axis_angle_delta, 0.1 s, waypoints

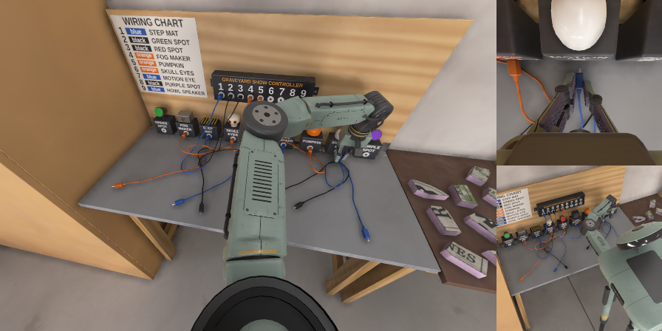R 849 -236 42, 25 1 -97, 1 -100 -1, 13. Base. Head 11 46. Camera 235 16 551, 69 13 -71, 19 -98 0

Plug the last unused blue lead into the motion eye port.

position: 0.9 0.2 0.0; rotation: 0.13 -0.58 -0.81 0.5; gripper: 0.0
base: 0.0 0.1 0.0
head: -0.6 0.3
